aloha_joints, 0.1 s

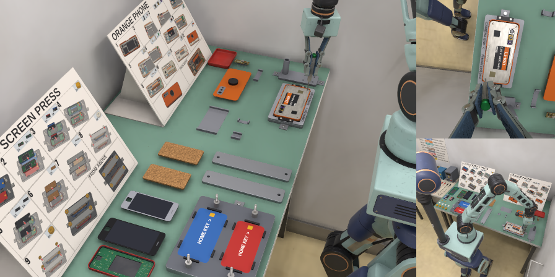R joints 53 31 1 108 1 42 15, 323 -369 99, 2 1 -100, 92 39 2, 11. Torso joints 399. Base. Camera 177 984 933, 25 -72 -64, -94 -34 2
[0.926, 0.533, 0.022, 1.880, 0.010, 0.727, 0.253, 0.08, 0.399, 0.000, 0.000, 0.000]

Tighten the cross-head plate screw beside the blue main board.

[0.893, 0.543, -0.021, 1.880, 0.044, 0.720, 0.386, 0.00, 0.399, 0.000, 0.000, 0.000]
